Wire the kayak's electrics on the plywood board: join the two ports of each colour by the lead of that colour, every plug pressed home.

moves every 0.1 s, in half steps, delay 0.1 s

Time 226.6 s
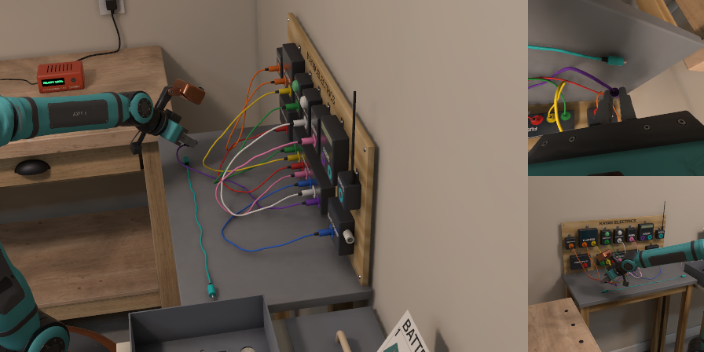C531 R444756715554569548434499575014

R473498328498540502500
R496500325498546500500
R512500326498548500500
R522498325498550500500
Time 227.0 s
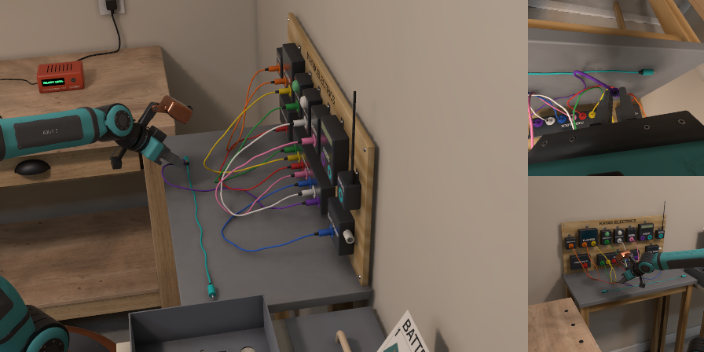C531 R440756690561571537449499586014

R527498328498548500500
R529496330498546500500
R529492332498540500500
R528484338498532498500
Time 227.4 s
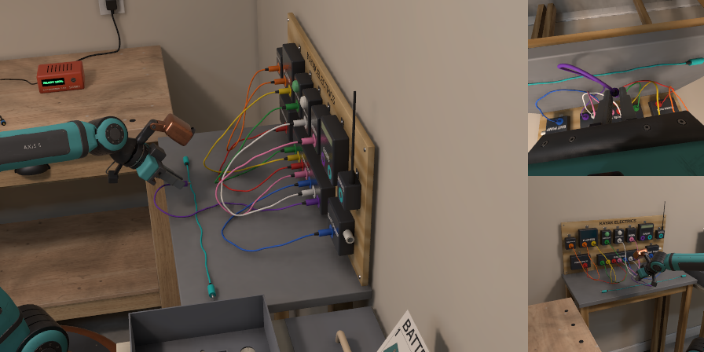C531 R443756665567571522470499595014

R526472350498524498500
R524460362
R532438374499510496500
R543416383499504492500
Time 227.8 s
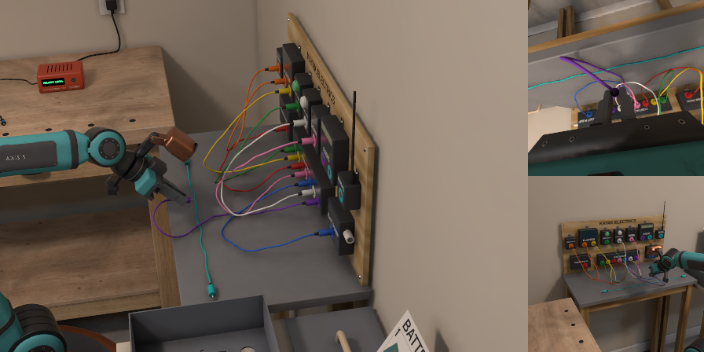C531 R447753643569571514481499598014

R569390398500502486500
R601370413501502482500
R634360432501502480500
R662358451502502478500
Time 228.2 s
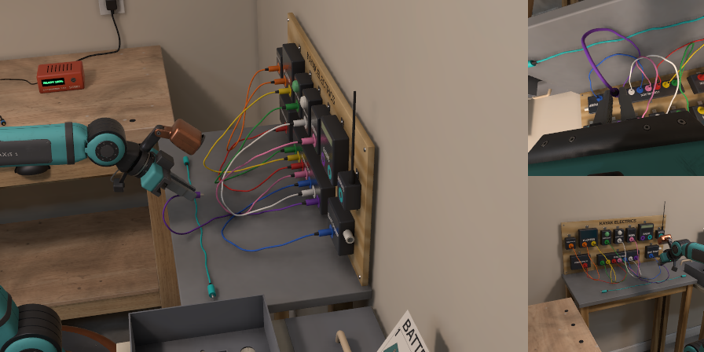C531 R456738628573567514482499598014

R679370472503502480500
R688392492503500482500
R687426508
R681464521
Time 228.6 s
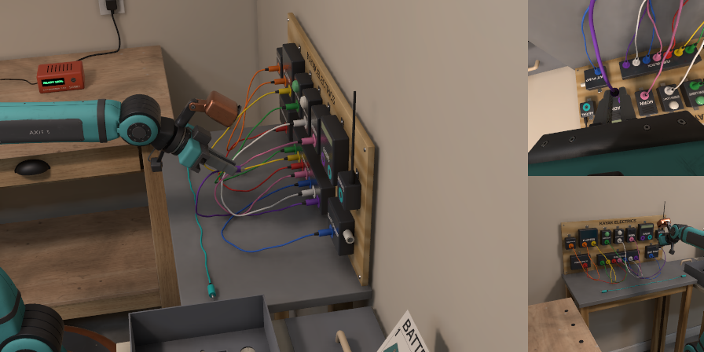C531 R481720624579560514482500598014

R666496529
R645516529
R614522524
R582520517
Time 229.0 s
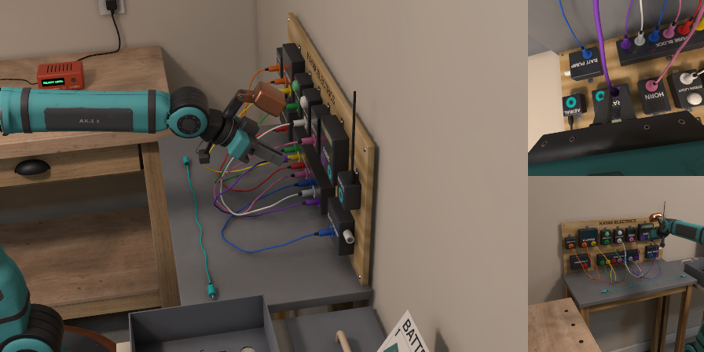C531 R506719628580558514482500598014

R557514511
R539508508
R529502507
R522498503
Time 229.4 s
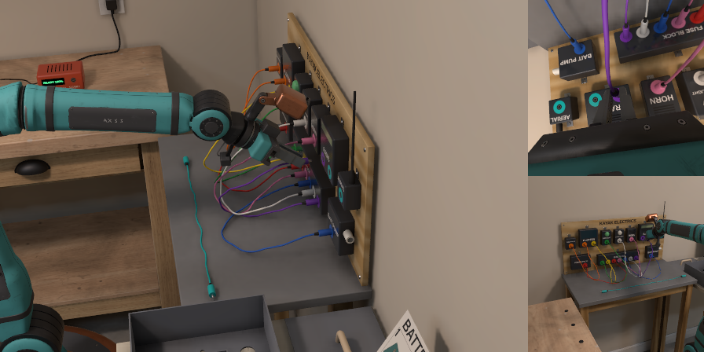C531 R515721630580558514482500598014

R514496502
hold
R502498500
hold
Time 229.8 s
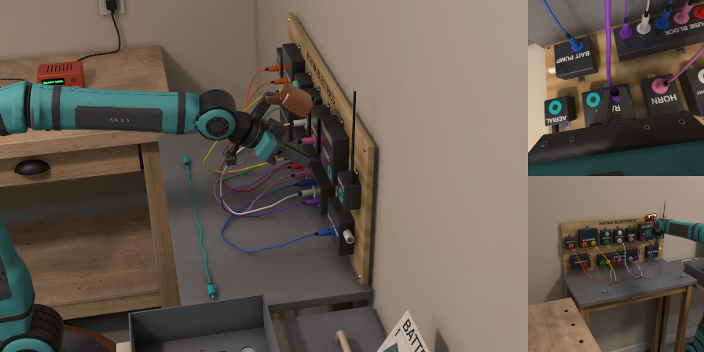C531 R518721630580558514482500598014

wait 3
R502498500
R508498501500502500500
R514498502
R518498503
R520498503
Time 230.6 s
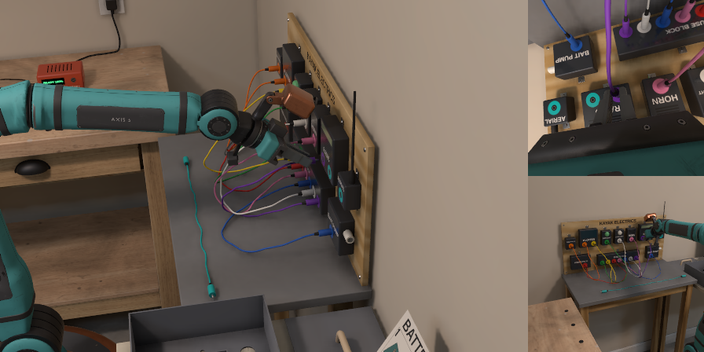C531 R519721630580558514483500599014

R522498503500500498500
R521498505
R520498503
R520500503501500496500
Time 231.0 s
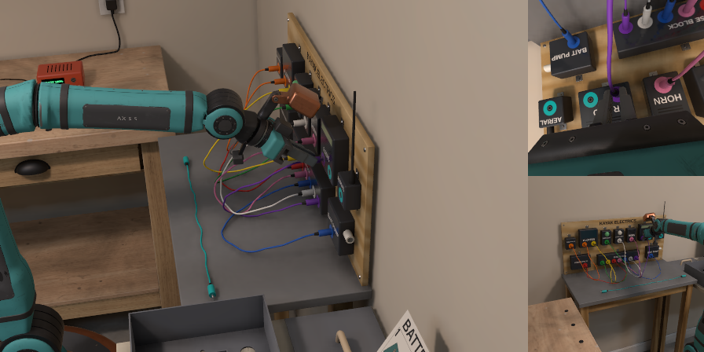C531 R522721631580558514483500599014

R518500503
R514500502
R510500502
R504498501500500500500
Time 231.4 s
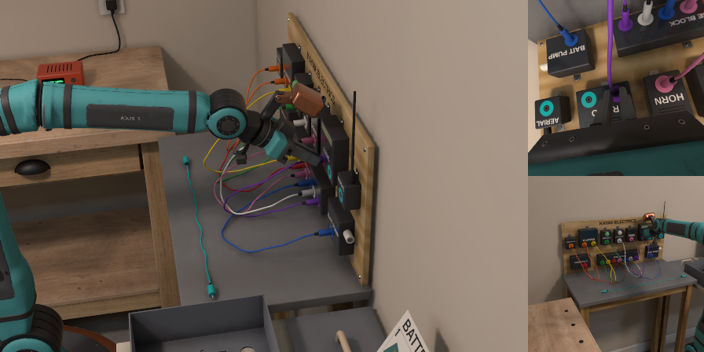C531 R523721631581557514483500599014

R496498499
R496496499500500502500
hold
hold
R496498499
